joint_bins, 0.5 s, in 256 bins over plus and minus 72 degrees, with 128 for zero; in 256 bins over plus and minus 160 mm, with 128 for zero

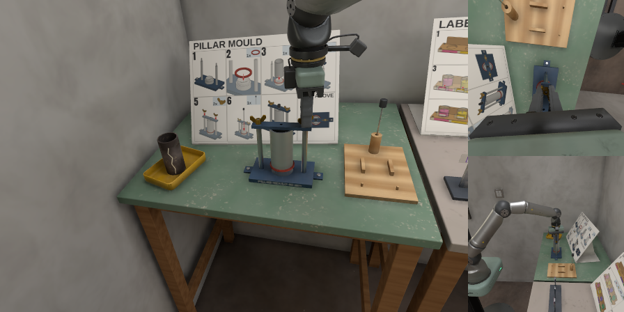R joints -13 36 20 78 -13 69 -67, 572 259 155, 0 0 -100, -98 -20 1, 12. Torso joints 437. Camera 8 213 460, 77 30 -57, 29 -95 -11

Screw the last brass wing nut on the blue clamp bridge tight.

113 126 104 128 143 127 232 0 128
